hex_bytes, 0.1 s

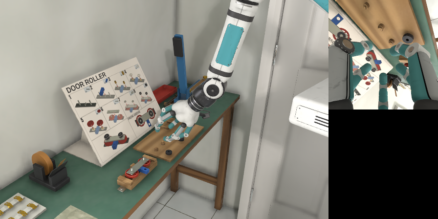R 13 574 994, -61 77 20, -42 -10 -90, 61, tips 0 -45 147, 31 -10 147, 21 28 147, -21 29 147, -31 -10 147. Camera 665, 0 44 90, 100 -1 0

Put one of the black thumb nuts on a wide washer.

81F7A17EE813861686B8A8008277FA8008008007F47F97F5800800800800800800
